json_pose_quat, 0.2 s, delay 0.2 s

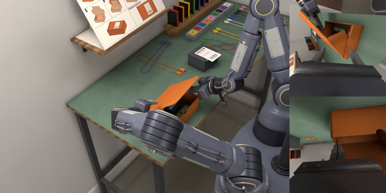R 439 -129 99, 85 1 -53, 0 100 0, 2. L 480 105 135, 5 -80 -59, -2 59 -80, 80. Base. Camera -90 802 1054, 48 -56 -68, -80 -59 -8
{"right": {"position": [0.439, -0.129, 0.099], "rotation": [0.483, -0.001, 0.875, 0.003], "gripper": 0.002}, "left": {"position": [0.480, 0.105, 0.135], "rotation": [0.017, -0.022, 0.892, -0.450], "gripper": 0.080}, "base": [0.000, 0.000, 0.000]}

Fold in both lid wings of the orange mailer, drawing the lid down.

{"right": {"position": [0.440, -0.129, 0.100], "rotation": [0.483, -0.005, 0.875, 0.004], "gripper": 0.016}, "left": {"position": [0.483, 0.074, 0.122], "rotation": [0.006, -0.007, 0.867, -0.498]}}
